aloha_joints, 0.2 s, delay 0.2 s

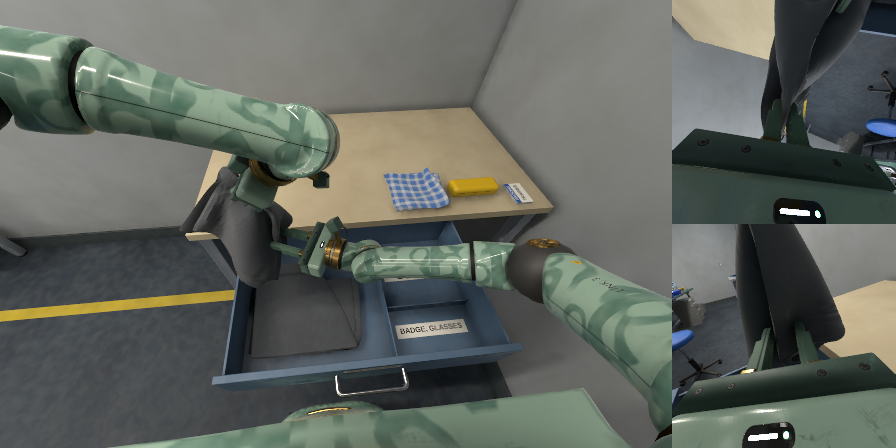R joints 56 23 -95 82 58 24 -19, 484 87 904, 41 91 -5, 91 -41 7, 30. L joints 111 11 -111 104 127 -138 39, 484 130 1071, 41 60 -68, -91 31 -28, 8. Torso joints 359. Base. Head -6 52. Camera 134 -7 1389, 62 -6 -79, -10 -100 0
[1.944, 0.191, -1.944, 1.816, 2.211, -2.409, 0.688, 0.07, 0.975, 0.397, -1.664, 1.438, 1.005, 0.420, -0.336, 0.27, 0.359, 0.000, 0.000, 0.000, -0.100, 0.902]

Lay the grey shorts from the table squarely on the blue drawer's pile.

[1.946, 0.189, -1.946, 1.817, 2.213, -2.410, 0.689, 0.05, 0.969, 0.440, -1.661, 1.484, 1.001, 0.419, -0.342, 0.27, 0.359, 0.000, 0.000, 0.000, -0.100, 0.902]
